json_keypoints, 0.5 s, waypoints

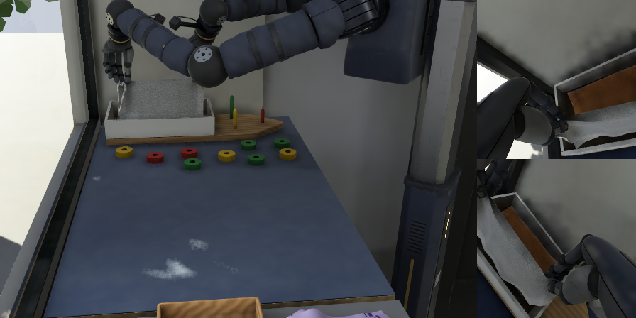R 541 184 1119, 1 1 -100, 89 -46 0, 0, tips 12 37 125, 23 50 126, 5 54 126, -12 47 122, -28 49 109. L 682 301 1119, -1 -1 -100, -81 59 0, 0, tips 17 -38 125, 21 -50 126, 3 -50 125, -12 -47 122, -28 -49 110. Base. Camera -416 1414 1544, 50 -77 -40, -84 -55 1
{"right": {"points": [540.8, 182.1, 1239.4, 532.5, 188.4, 1119.5, 550.3, 179.2, 1119.4], "thumb": [11.5, 37.3, 124.5], "index": [23.2, 50.3, 125.7], "middle": [5.1, 54.3, 126.2], "ring": [-12.2, 47.5, 122.0], "little": [-27.6, 48.6, 108.8]}, "left": {"points": [683.8, 302.6, 1238.7, 674.3, 306.8, 1118.7, 690.4, 294.9, 1118.7], "thumb": [16.6, -37.6, 124.8], "index": [21.4, -50.2, 125.6], "middle": [3.2, -50.0, 125.2], "ring": [-12.2, -46.7, 121.7], "little": [-27.9, -49.2, 109.6]}, "base": [0.0, 0.0, 0.000]}

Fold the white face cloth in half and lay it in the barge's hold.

{"right": {"points": [551.1, 167.1, 1216.0, 543.7, 173.7, 1096.0, 561.4, 164.4, 1096.0], "thumb": [18.6, 69.2, 110.0], "index": [18.9, 32.6, 118.0], "middle": [5.0, 44.8, 121.6], "ring": [-12.2, 48.1, 121.9]}, "left": {"points": [694.6, 289.8, 1216.2, 685.1, 293.9, 1096.3, 701.3, 282.2, 1096.2], "thumb": [18.7, -69.3, 109.8], "index": [19.1, -31.8, 117.2], "middle": [4.4, -43.2, 121.4], "ring": [-12.2, -47.4, 121.7], "little": [-27.8, -49.2, 109.6]}}
